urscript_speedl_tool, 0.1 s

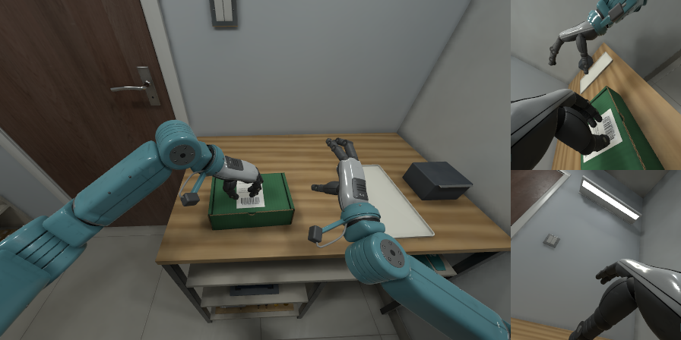R 165 307 355, -22 43 88, 28 -83 48, 96, tips 15 -12 123, 21 105 124, 4 106 125. L -31 383 330, 0 98 18, -96 5 -28, 26, tips 15 -27 124, 21 -67 125, 4 -68 125. Base. Head -2 42. Camera 499, 0 67 74, 100 0 0

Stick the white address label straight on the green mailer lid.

speedl(in_tool([0.000, 0.000, 0.000, 0.00, 0.00, 0.00]), a=5) # right
rq_move(0) # right
set_thumb([0.000, 0.000, 0.000]) # right
set_index([0.000, 0.000, 0.000]) # right
set_middle([0.000, 0.000, 0.000]) # right
speedl(in_tool([-0.068, 0.169, -0.088, 0.09, -0.01, -0.29]), a=5) # left
rq_move(105) # left
set_thumb([-0.001, 0.061, 0.001]) # left
set_index([0.000, -0.053, 0.000]) # left
set_middle([0.000, -0.053, 0.000]) # left
set_base([0.000, 0.000, 0.00])
set_head([0.00, 0.00])
